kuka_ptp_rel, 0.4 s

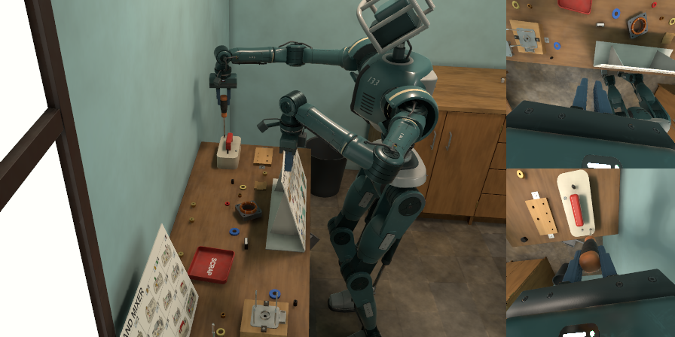R joints 75 40 -65 53 -109 96 105, 587 -389 235, -1 -2 -100, 100 -10 -1, 28. L joints 94 61 -76 106 -83 106 28, 428 299 371, 0 0 -100, -32 -95 0, 13. Torso joints 474. Base. Camera 684 1620 1275, -9 -82 -56, -99 10 2

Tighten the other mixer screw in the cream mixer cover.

R: PTP_REL {A1 -1.16, A2 -0.09, A3 2.94, A4 0.89, A5 -2.02, A6 1.25, A7 43.91}
R: GRIP(0.0)
